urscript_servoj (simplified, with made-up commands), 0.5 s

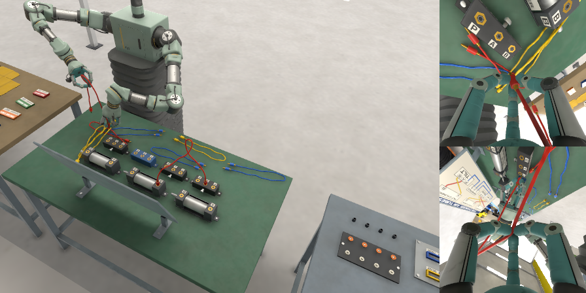R joints -67 132 51 131 -158 6 155, 438 -38 290, 27 84 -47, -96 30 -1, 6, tips 0 -11 133, 9 6 132, -9 7 131. L joints 56 33 -55 106 106 -110 -99, 495 101 133, 8 -34 -94, 96 -22 17, 9, tips 0 14 145, 10 -6 145, -10 -5 146. Torso joints 435. Base. Camera 1342 1115 1234, -64 -28 -71, -45 89 6
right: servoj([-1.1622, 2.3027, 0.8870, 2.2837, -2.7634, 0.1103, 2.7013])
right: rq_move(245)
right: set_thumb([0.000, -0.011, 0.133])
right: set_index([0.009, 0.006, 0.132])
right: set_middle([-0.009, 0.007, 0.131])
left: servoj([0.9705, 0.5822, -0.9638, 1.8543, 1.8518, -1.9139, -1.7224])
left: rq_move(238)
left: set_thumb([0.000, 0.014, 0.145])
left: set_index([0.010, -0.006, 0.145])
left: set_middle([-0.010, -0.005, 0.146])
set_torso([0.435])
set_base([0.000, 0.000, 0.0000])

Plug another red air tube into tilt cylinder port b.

right: rq_move(255)
right: set_thumb([0.000, -0.006, 0.130])
right: set_index([0.003, 0.002, 0.128])
right: set_middle([-0.006, 0.004, 0.128])
left: servoj([0.9738, 0.5791, -0.9624, 1.8457, 1.8506, -1.9137, -1.7287])
left: rq_move(218)
left: set_thumb([-0.001, -0.011, 0.129])
left: set_index([-0.016, 0.011, 0.124])
left: set_middle([0.019, 0.016, 0.118])
set_base([0.000, 0.000, -0.0002])
